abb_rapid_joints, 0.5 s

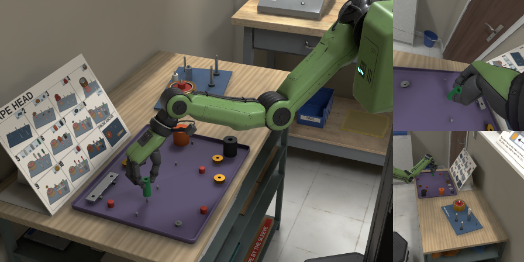R joints 45 -12 66 -75 -15, 692 -16 76, 0 0 -100, 94 35 0, 13, tips 15 31 125, 24 59 126, 6 60 125, -10 42 57. Torso joints 687. Base. Camera 741 1077 918, -14 -83 -54, -98 18 -2
MoveAbsJ [45.0,-12.3,65.6,-75.1,-14.6], vmax, fine, tool0;
g_MoveTo 13.5;
Set_thumb [14.8,30.8,124.6];
Set_index [24.4,59.1,126.2];
Set_middle [6.4,59.6,125.5];
Set_ring [-10.1,41.9,56.5];
Set_torso [687.5];
Set_base [0.0,0.0,0.0];

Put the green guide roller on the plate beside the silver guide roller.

MoveAbsJ [44.6,-6.7,82.8,-91.1,-8.2], vmax, fine, tool0;
g_MoveTo 0.1;
Set_thumb [18.2,49.9,118.7];
Set_index [22.5,48.2,122.3];
Set_middle [6.0,52.9,122.4];
Set_ring [-10.0,42.0,56.1];
